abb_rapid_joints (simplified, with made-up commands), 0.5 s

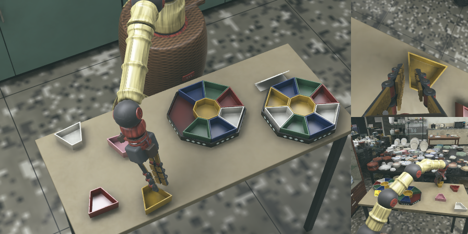R joints 41 44 12 50 22 60 -71, 726 -486 858, 39 9 -92, 36 -93 6, 22. Torso joints 17. Camera 1572 -971 2439, -51 34 -79, 56 83 -1
MoveAbsJ [41.0,44.5,11.9,50.5,21.6,60.4,-71.3], v10, fine, tool0;
g_MoveTo 22.0;
Set_torso [17.3];

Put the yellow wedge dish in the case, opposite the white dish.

MoveAbsJ [40.7,45.8,11.8,49.6,21.7,60.2,-71.7], v30, fine, tool0;
